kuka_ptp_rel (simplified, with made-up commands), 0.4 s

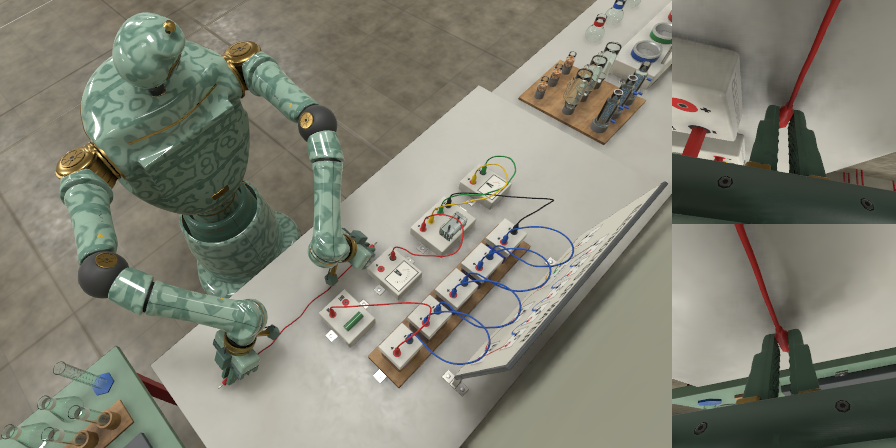R joints 113 21 -127 69 -126 103 -73, 625 -301 808, 0 -55 -84, 100 -2 1, 10. L joints 109 1 -126 55 -123 111 -74, 624 166 805, 0 57 -82, -100 0 0, 10. Torso joints 207. Base. Camera 1043 -190 1854, -44 28 -85, 68 72 -11

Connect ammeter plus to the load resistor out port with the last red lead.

R: PTP_REL {A1 7.90, A2 5.11, A3 4.97, A4 2.34, A5 7.22, A6 4.17, A7 -3.20}
R: GRIP(0.3)
L: PTP_REL {A1 8.34, A2 7.55, A3 6.47, A4 6.19, A5 5.97, A6 2.44, A7 1.19}
L: GRIP(0.4)
